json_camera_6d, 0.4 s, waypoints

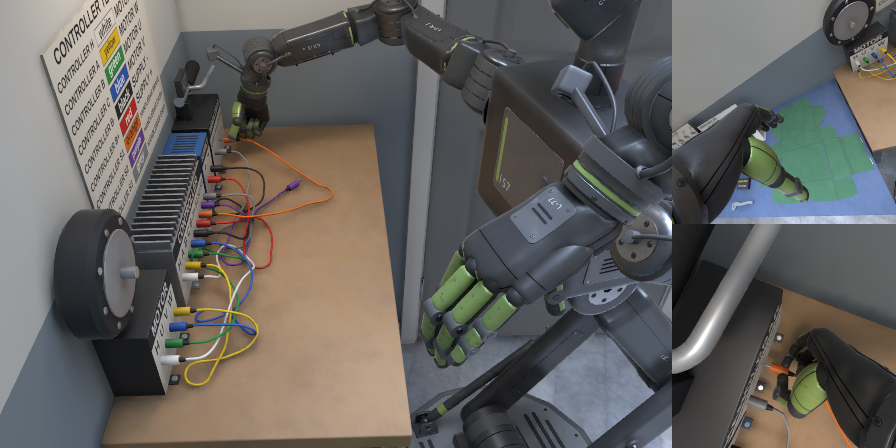R -234 -181 1402, -34 93 10, 4 -10 99, 2, tips 18 34 106, 20 57 108, 7 45 62, -10 44 55, -22 42 50. L 138 82 535, 2 78 63, 96 -18 19, 96, tips 15 12 123, 21 -106 124, 4 -106 125, -13 -107 122, -28 -104 102. Base. Camera 1634, -2 -78 -63
{"right": {"position": [-0.234, -0.181, 1.402], "rotation": [-0.939, -0.344, 0.005, 0.041, -0.096, 0.995], "gripper": 0.002, "thumb": [0.018, 0.034, 0.106], "index": [0.020, 0.057, 0.108], "middle": [0.007, 0.045, 0.062], "ring": [-0.010, 0.044, 0.055], "little": [-0.022, 0.042, 0.050]}, "left": {"position": [0.138, 0.082, 0.535], "rotation": [-0.261, -0.600, 0.756, 0.965, -0.182, 0.189], "gripper": 0.096, "thumb": [0.015, 0.012, 0.123], "index": [0.021, -0.106, 0.124], "middle": [0.004, -0.106, 0.125], "ring": [-0.013, -0.107, 0.122], "little": [-0.028, -0.104, 0.102]}, "base": [0.000, 0.000, 0.000]}

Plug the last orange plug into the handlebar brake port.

{"right": {"position": [-0.237, -0.181, 1.403], "rotation": [-0.938, -0.347, 0.008, 0.044, -0.097, 0.994], "gripper": 0.000, "thumb": [0.019, 0.044, 0.101], "index": [0.021, 0.047, 0.103], "middle": [0.007, 0.045, 0.062], "ring": [-0.010, 0.043, 0.055], "little": [-0.021, 0.041, 0.051]}, "left": {"position": [0.138, 0.082, 0.535], "rotation": [-0.261, -0.600, 0.756, 0.965, -0.181, 0.190], "gripper": 0.096, "thumb": [0.015, 0.012, 0.123], "index": [0.021, -0.106, 0.124], "middle": [0.004, -0.106, 0.125], "ring": [-0.013, -0.107, 0.122], "little": [-0.028, -0.104, 0.102]}, "base": [0.000, 0.000, 0.000]}
